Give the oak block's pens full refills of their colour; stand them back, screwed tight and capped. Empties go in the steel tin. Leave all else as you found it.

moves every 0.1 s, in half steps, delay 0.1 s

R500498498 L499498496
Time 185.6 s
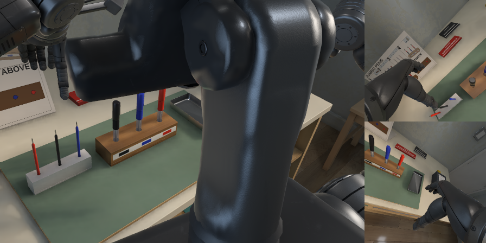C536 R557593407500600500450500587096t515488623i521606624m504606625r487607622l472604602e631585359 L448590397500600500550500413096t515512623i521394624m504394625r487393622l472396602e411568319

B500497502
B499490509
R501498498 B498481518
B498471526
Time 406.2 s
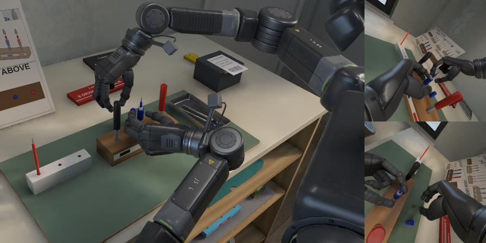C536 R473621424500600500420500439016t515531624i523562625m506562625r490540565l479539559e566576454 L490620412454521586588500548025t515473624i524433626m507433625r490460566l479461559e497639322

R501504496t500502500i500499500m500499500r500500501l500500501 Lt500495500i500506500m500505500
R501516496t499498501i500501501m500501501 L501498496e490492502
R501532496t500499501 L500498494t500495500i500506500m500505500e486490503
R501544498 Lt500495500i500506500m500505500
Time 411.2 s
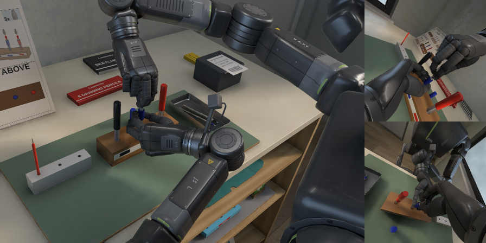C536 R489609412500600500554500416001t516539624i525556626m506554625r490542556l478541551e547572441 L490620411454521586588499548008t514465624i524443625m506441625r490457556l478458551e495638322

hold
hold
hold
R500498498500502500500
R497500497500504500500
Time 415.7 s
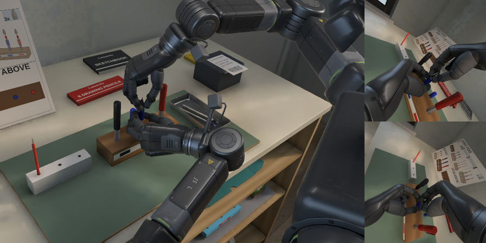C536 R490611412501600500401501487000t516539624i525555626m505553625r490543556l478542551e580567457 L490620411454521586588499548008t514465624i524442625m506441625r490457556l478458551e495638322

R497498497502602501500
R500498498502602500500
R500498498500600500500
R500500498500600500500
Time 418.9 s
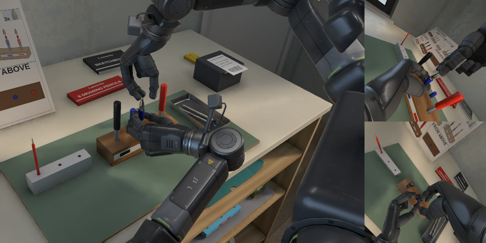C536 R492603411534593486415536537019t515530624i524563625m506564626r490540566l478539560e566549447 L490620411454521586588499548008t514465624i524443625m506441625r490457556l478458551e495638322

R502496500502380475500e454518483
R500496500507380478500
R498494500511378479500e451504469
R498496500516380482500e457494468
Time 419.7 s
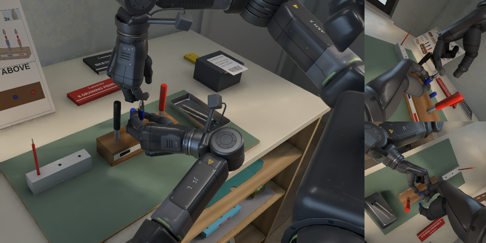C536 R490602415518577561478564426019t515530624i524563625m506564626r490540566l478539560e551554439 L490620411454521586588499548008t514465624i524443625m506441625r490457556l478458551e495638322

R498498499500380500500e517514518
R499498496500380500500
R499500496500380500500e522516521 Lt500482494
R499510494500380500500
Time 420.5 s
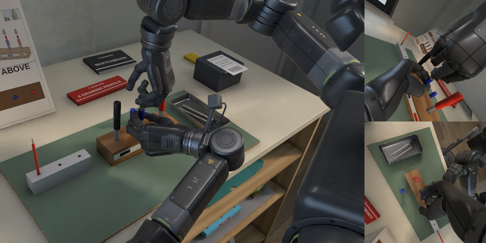C536 R486606413438577516574564479018t515530624i524563625m506563625r490540566l478539560e559563448 L490620411454521586588499548008t514465624i524443625m506441625r490457556l478458551e495638322

R500504498501586498500e479484483
R500502500501610498500m501502501
R502502501500616500500i500503501e476484479
R504500501500618502500m501502501
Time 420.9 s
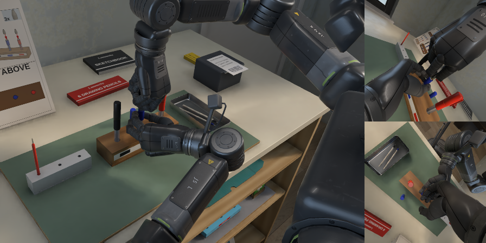C536 R487607414453577543557564448017t515530624i524561625m506562625r490540566l478539560e555560445 L490620411454521586588499548008t514465624i524443625m506441625r490457556l478458551e495638322

R504500501502618500500i500504501e481484480
R504500499502618500500i500504501
R504500499502618500500i500505501m501503501
R504500499502616501500e493488489
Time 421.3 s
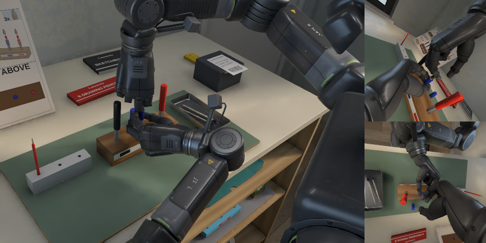C536 R489607415500577564501564423017t515530624i524562625m506562625r490540566l478539560e551557441 L490620411454521586588499548008t514465624i524443625m506441625r490457556l478458551e495638322

R504502499502616500500
R505500497500616500500
R503502495500618500500m501502501e504490501
R503502497502618500500i499505500
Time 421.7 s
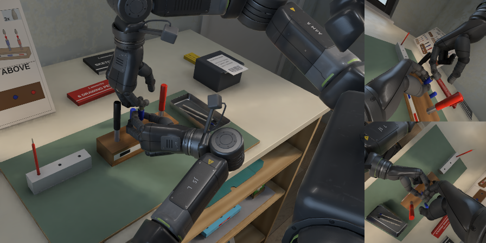C536 R492606414550577540441564451018t515530624i524563625m506563625r490540566l478539560e551555440 L490620411453521586588499548008t514465624i524443625m506441625r490457556l478458551e495638322

R503502495502618500500i499505501
R501500496502618500500
R501500496502616500500
R501502496502616500500
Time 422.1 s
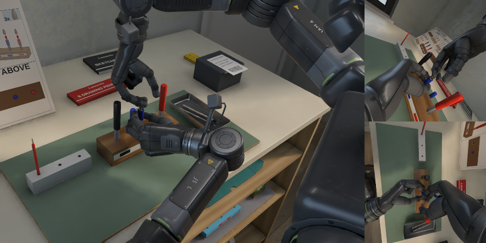C536 R493606412564577498423564502018t515530624i524563625m506563625r490540566l478539560e554554441 L490620411454521586588499548008t514465624i524442626m506441625r490457556l478458551e495638322

R501502496502618500500i499505501m501503502e533486515
R499502496502618500500
R497502495500618498500e531480509
R497502497500618498500i499506501
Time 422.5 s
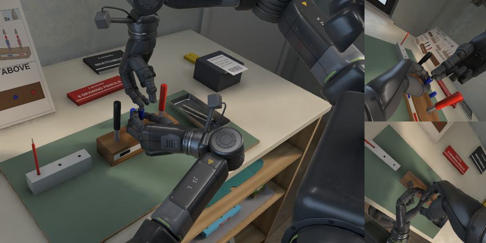C536 R492606409538577448454564561018t515530624i524562625m506563626r490540566l478539560e561551445 L490620411454521586588499548008t514465624i524442626m506441625r490457556l478458551e495638322

R497502497500618498500
R498502499502618500500e527472499
R498502499501618498500m502503500
R498502499500618498500e513464486
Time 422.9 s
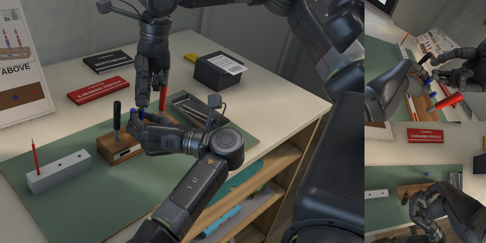C536 R490606409495576436505565576018t515530624i523563625m506563626r490540566l478539560e566547445 L490620412454521586588499547008t514465624i524442626m506441625r490457556l478458551e495638322

R498502499500610498500m502502500e507460480
R498502500500572500500
R500502500500532500500i500506501 Lt502482493m500509496
hold
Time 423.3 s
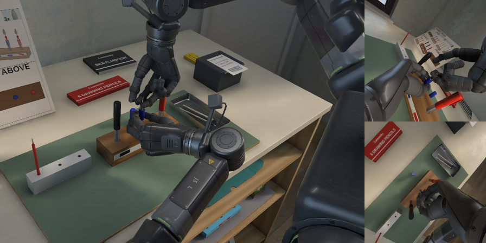C536 R487606409455576453553565555019t515530624i524563625m506564625r490540566l478539560e568540442 L490620411454521586588499547008t514465624i524443625m506441625r490457556l478458551e495638322

hold
Rm501501501
R500496498
R500486498
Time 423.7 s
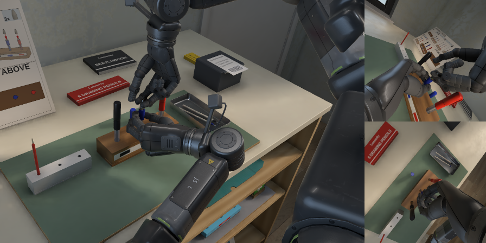C536 R487606409454576454554565554019t515530624i524563625m507564625r490540566l478539560e568540442 L490620411454521586588499547009t514466624i524443625m507441625r490457556l478458551e495638322

R500480500i499506501
R502476500i499504501m501498500
R502480500502478500500i499501500
R501488498500434500500i499499500m500498499e496514507
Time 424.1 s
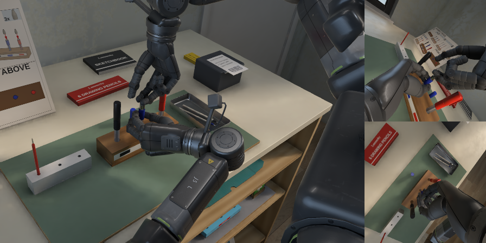C536 R487604409454576455555565553022t515530624i524569626m507566626r490540566l478539560e568539442 L490620412454521586588499548008t514466624i524443625m507441625r490457556l478458551e495638322

R501498498500400500500i500496499e488526511
R503500497500388500500i501495499m499499499
R505498497500386500500
R505498497500384500500e471528501
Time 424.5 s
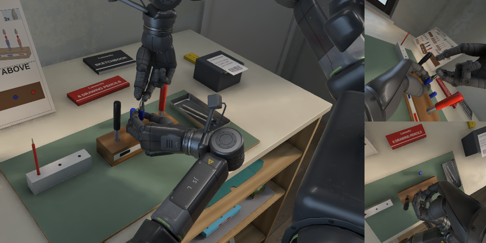C536 R489603409487576437516565575020t515530624i523565626m507563625r490540566l478539560e567543444 L490620411453521586588499548008t514466624i524443625m507441625r490457556l478458551e495638322

R503500497500386500500i500499500
R503498497500386502500
R504500499500384500500e467520490
R502498500500384500500
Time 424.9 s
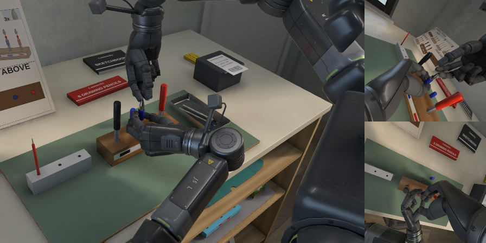C536 R492603409537576447457565563018t515530624i524563625m506563625r490540566l478539560e561549443 L490620411454521586588499548008t514466624i524443625m507441625r490457556l478458551e495638322

R502498500500384500500
R502500500500386500500e470516487
R500500502500386500500
R500498502498386500500
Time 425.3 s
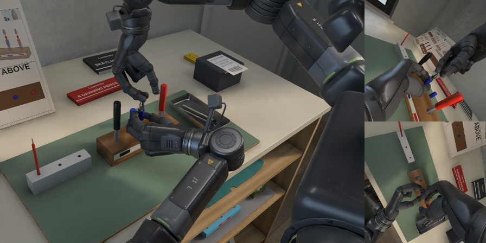C536 R493603412564576490425565512018t515530624i524563625m506563625r490540566l478539560e554552441 L490620411454521586588499548008t514466624i524443625m507441625r490457556l478458551e495638322

R500498500498386500500e483510492
R500498500500386500500
R498498499500386502500
R498500499500386500500e499508502
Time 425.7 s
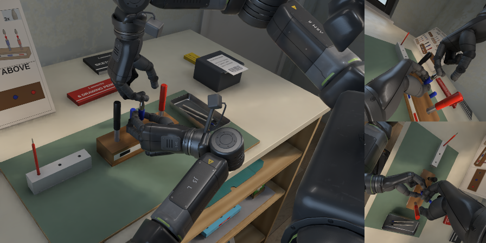C536 R492603414552576539439565454018t515530624i524563625m506563625r490540566l478539560e551554439 L490620411454521586588499548008t514465624i524443625m507441625r490457556l478458551e495638322

R498500499500384500500
R498498499500386500500
R498498499500388500500e512512514
R500498498500386500500
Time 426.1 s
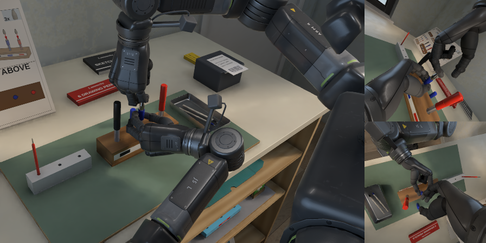C536 R489603415501577564499564423018t515530624i524563625m506563625r490540566l478539560e552557441 L490620411454521586588499548008t514466624i524443625m507441625r490457556l478458551e495638322

R499498494500386498500 Lt502482494i499508498m499509496
R499500496500386498500e519516520
R497502495500384498500
R499510496500384500500
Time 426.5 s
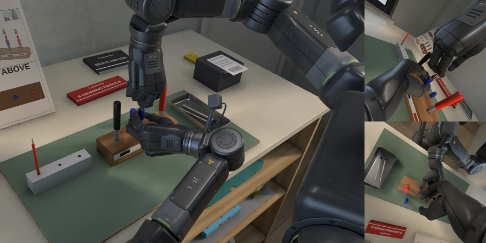C536 R487603414459577549549564441018t515530624i524563625m506563625r490540566l478539560e555559444 L490620411454521586588499548008t515465624i524443626m507441625r490457556l478458551e495638322

R499514494500408500500e519522518
R501516496500450500500
R501512496500510500500
R500510498500566500500
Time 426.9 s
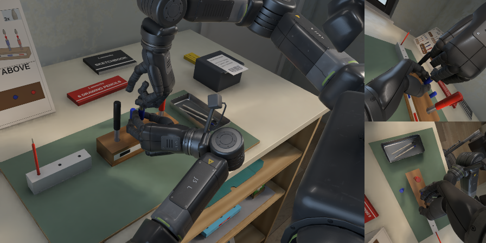C536 R487606413438577517574564480017t515530624i524562625m506562624r490540566l478539560e558564448 L490620411454521586588500548008t514466624i524443626m506441625r490457556l478458551e495638322

R498504500500602498500m500503501e477484481
R500502502500616498500i500504501
R502500501502616500500m500504502
R504500501502616500500i500505501
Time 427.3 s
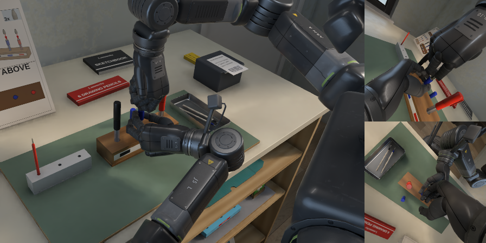C536 R487607414458577547551563442016t515530624i524561625m506562624r490540566l478539560e555561445 L490620411454521586588499548008t514466624i524443626m506441625r490457556l478458551e495638322

R504502499502618500500m501504502e481484480
R504502499502618500500i500505501
R504502499502618501500 Li498509496
R503502497502618501500m501504501
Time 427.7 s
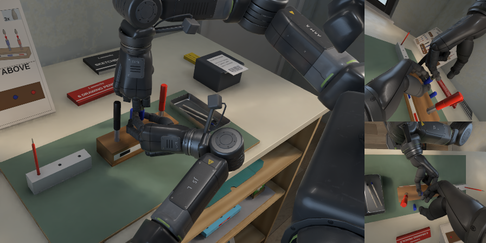C536 R490607415506577564495564423017t515530624i524562625m506562625r490540566l478539560e551558441 L490620411453521586588499548008t514465624i524443626m506441625r490457556l478458551e495638322

R503502497500618502500e497490495
R503502497500616500500i499505501
R503502497502618500500
R503502497502618500500m501505502e512490505
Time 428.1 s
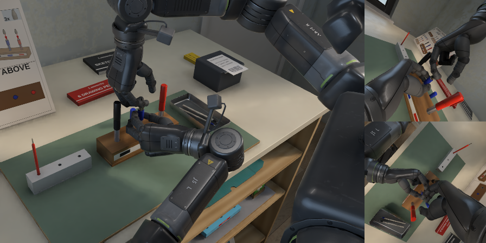C536 R492607414550577540441564451017t515530624i524562625m506563625r490540566l478539560e551557440 L490620411453521586588499548008t515465624i524443626m506441625r490457556l478458551e495638322

R503502495502616500500i500506502
R503502495502618500500
R500502494502618500500e524490513 Le500502500
R499502496502618500500
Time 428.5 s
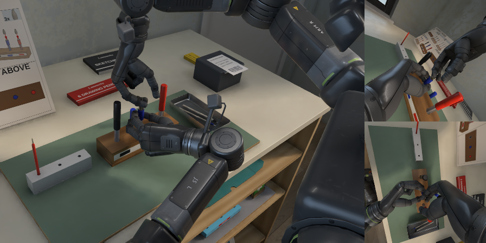C536 R493607412564577492424564509018t515530624i524563626m506564625r490540566l478539560e554555442 L490620411454521586588499548008t514465624i524443626m506441625r490457556l478458551e495638322

R499502496500618500500e532482513
R499504496500618500500m502504501
R499502496500618498500
R497502497501618498500e526478504
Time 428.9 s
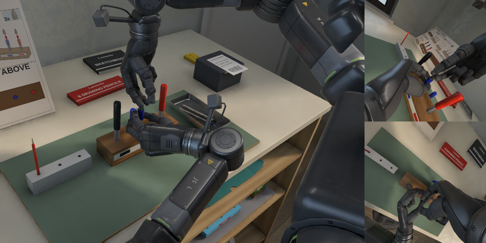C536 R492607409538577448454564561018t515530624i524563626m506564625r490540566l478539560e561552445 L490620411454521586588500548008t515465624i524443626m506441625r490457556l478458551e495638322

R497502497501618498500i499506500
R497502497500618500500m501503501
R496502499500618500500e517472494
R496502501500618498500i499506501
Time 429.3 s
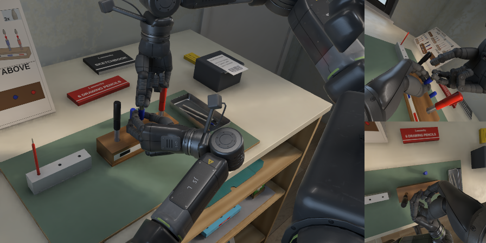C536 R489607408489576437512564575019t515530624i524563625m506564625r490540566l478539560e566547446 L490620411454521586588499547008t514466624i524443626m506441625r490457556l478458551e495638322

R498502499500594498500
R500502498500552498500
hold
Rm501501501
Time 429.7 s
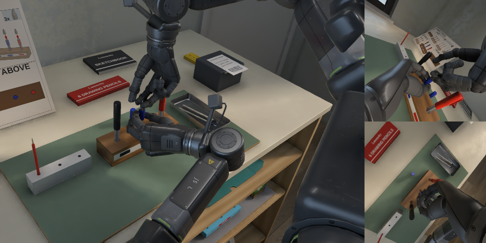C536 R487606409455576454554565554019t515530624i524564625m506565625r490540566l478539560e567543444 L490620411454521586588499547008t514466624i524443625m506441625r490457556l478458551e495638322

hold
Lt503481493
R502492500m501501501
R502482500
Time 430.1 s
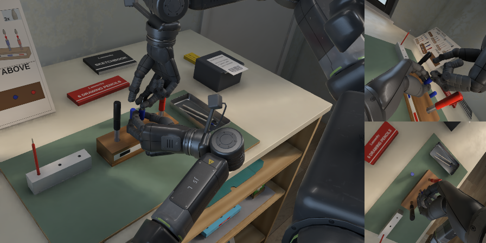C536 R487606409455576454555564554019t515530624i524564625m506564626r490540566l478539560e567542444 L490620411454521586588499547008t514466624i524443625m506441625r490457556l478458551e495638322

R500476500i499504502
R501478498500494502500m501498499
R501484498500456502500i499500500e500500500
R503492497500416500500i500498499m501498499
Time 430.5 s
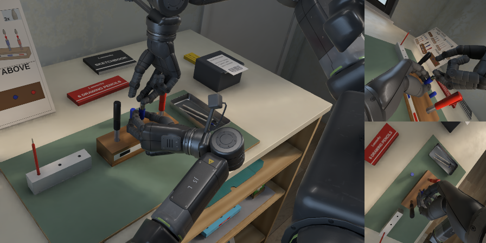C536 R488603409456576452552565556022t515530624i523568627m507565626r490540566l478539560e568542443 L490620411453521586588500548008t515466624i524443625m506442625r490457556l478458551e495638322

R504498499500392500500i500497499m500499499
R503500497500386500500i501497499m499499499
R503500497500386500500e473526501
R503498497500386500500i501498499m499500500
